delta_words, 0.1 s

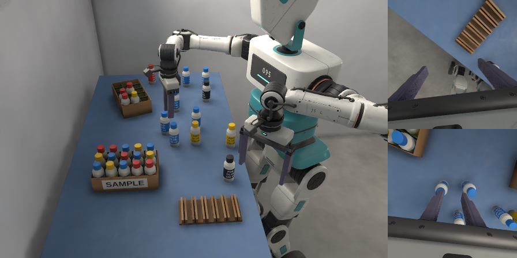R -101 766 1154, -3 100 0, -33 -1 95, 46. L 206 706 746, 0 100 0, -78 0 63, 128. Base. Camera 919, 0 60 80, 100 0 0

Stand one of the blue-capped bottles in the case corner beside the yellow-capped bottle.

R right 16 down 2 near 23 tipright 1 L right 0 tipaway 0 B500500500
